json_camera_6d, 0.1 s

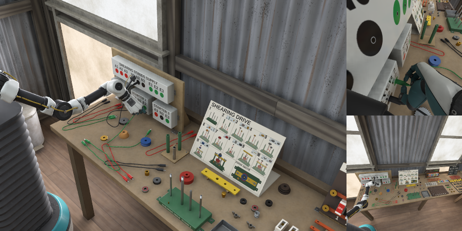R -182 -29 2059, 23 36 91, 67 62 -41, 4, tips 17 34 106, 18 62 108, 6 45 63, -10 43 56, -22 41 51. Base. Camera 1271, 0 -81 -59
{"arm": {"position": [-0.182, -0.029, 2.059], "rotation": [0.709, -0.698, 0.099, 0.668, 0.620, -0.412], "gripper": 0.004, "thumb": [0.017, 0.034, 0.106], "index": [0.018, 0.062, 0.108], "middle": [0.006, 0.045, 0.063], "ring": [-0.010, 0.043, 0.056], "little": [-0.022, 0.041, 0.051]}, "base": [0.000, 0.000, 0.000]}

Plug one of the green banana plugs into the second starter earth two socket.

{"arm": {"position": [-0.192, -0.024, 2.050], "rotation": [0.709, -0.698, 0.098, 0.668, 0.620, -0.412], "gripper": 0.007, "thumb": [0.017, 0.032, 0.106], "index": [0.018, 0.063, 0.108], "middle": [0.006, 0.045, 0.065], "ring": [-0.010, 0.042, 0.057], "little": [-0.021, 0.041, 0.051]}, "base": [0.000, 0.000, 0.000]}
